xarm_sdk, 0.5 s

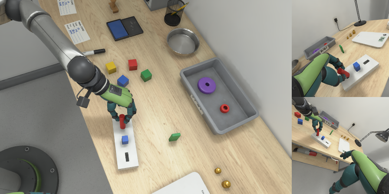R 513 0 236, 0 0 -100, 90 43 0, 96, tips 15 -12 123, 24 105 124, 6 106 125, -10 40 66, -21 39 60. L 634 316 91, 15 -27 -95, -96 -26 -8, 12, tips 16 -32 124, 25 -59 126, 6 -59 125, -10 -42 56, -22 -41 51. Camera 720 47 814, -4 46 -89, 96 26 10
right.set_servo_cartesian([512.8, -0.1, 235.5, -180.0, 0.0, 115.7])
right.set_gripper_position(850)
right.move_thumb(15.0, -12.3, 123.0)
right.move_index(23.7, 105.4, 124.4)
right.move_middle(6.0, 106.3, 125.3)
right.move_ring(-10.0, 39.7, 66.0)
right.move_little(-21.4, 38.8, 59.7)
left.set_servo_cartesian([634.4, 315.7, 91.0, -175.2, -17.7, -76.2])
left.set_gripper_position(103)
left.move_thumb(15.6, -32.2, 124.5)
left.move_index(24.8, -59.0, 125.8)
left.move_middle(6.5, -58.7, 124.7)
left.move_ring(-10.1, -42.3, 55.9)
left.move_little(-21.9, -41.4, 50.7)

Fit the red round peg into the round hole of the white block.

right.set_servo_cartesian([512.8, 0.0, 235.7, -180.0, 0.0, 115.7])
right.move_thumb(14.9, -12.0, 123.1)
right.move_index(23.7, 105.4, 124.3)
right.move_middle(5.4, 106.3, 125.3)
right.move_ring(-10.1, 39.9, 66.7)
right.move_little(-20.6, 39.0, 59.5)
left.set_servo_cartesian([632.1, 318.9, 84.2, -175.2, -17.7, -76.2])
left.set_gripper_position(0)
left.move_thumb(17.8, -48.3, 119.4)
left.move_index(22.6, -49.5, 122.6)
left.move_middle(6.0, -52.5, 121.9)
left.move_ring(-10.6, -41.9, 56.5)
left.move_little(-21.4, -41.5, 50.6)
